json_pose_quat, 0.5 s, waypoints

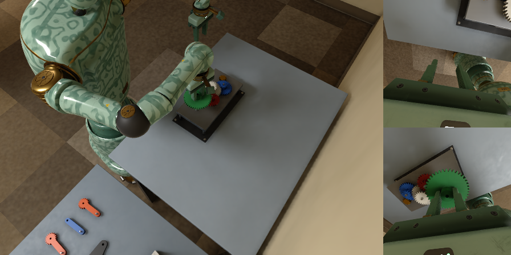R 503 -43 990, 0 0 -100, -58 -82 0, 28. L 434 270 986, 0 0 -100, -41 -91 0, 46. Base. Camera 633 -598 1803, -13 45 -88, 97 26 -1
{"right": {"position": [0.503, -0.043, 0.990], "rotation": [0.001, -0.953, 0.304, 0.001], "gripper": 0.028}, "left": {"position": [0.434, 0.270, 0.986], "rotation": [0.001, -0.978, 0.210, 0.001], "gripper": 0.046}, "base": [0.000, 0.000, 0.000]}

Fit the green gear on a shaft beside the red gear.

{"right": {"position": [0.501, -0.042, 0.962], "gripper": 0.000}}
